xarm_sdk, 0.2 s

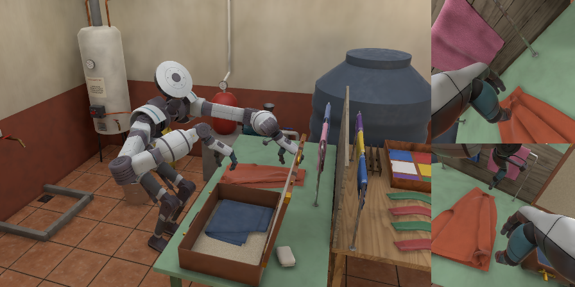R 635 -198 142, -2 16 -99, 99 13 0, 49, tips 21 25 153, 30 94 155, 6 94 155. L 936 3 133, -2 24 -97, -99 -13 -1, 51, tips 22 -22 153, 30 -93 154, 6 -94 154. Base. Camera 1442 -1709 1114, -45 78 -44, 87 49 -2
right.set_servo_cartesian([634.6, -198.3, 142.3, -180.0, -9.3, 97.5])
right.set_gripper_position(349)
right.move_thumb(21.4, 24.6, 153.0)
right.move_index(29.6, 93.7, 154.8)
right.move_middle(6.1, 94.0, 154.6)
left.set_servo_cartesian([935.6, 2.8, 133.0, -179.4, 13.9, -82.3])
left.set_gripper_position(367)
left.move_thumb(21.5, -22.0, 153.1)
left.move_index(30.2, -93.2, 154.4)
left.move_middle(5.7, -94.4, 154.2)
base.move(0.0, 0.0, 0.0)

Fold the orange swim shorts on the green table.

right.set_servo_cartesian([629.5, -188.1, 130.1, -180.3, -4.3, 99.6])
right.set_gripper_position(320)
right.move_thumb(21.4, 25.6, 153.0)
right.move_index(29.6, 88.7, 154.8)
right.move_middle(6.1, 89.0, 154.6)
left.set_servo_cartesian([939.5, 14.4, 121.7, -179.0, 8.8, -80.7])
left.set_gripper_position(329)
left.move_thumb(21.5, -25.0, 153.1)
left.move_index(30.2, -89.1, 154.4)
left.move_middle(5.7, -89.4, 154.2)
base.move(-0.1, 0.0, 0.0)
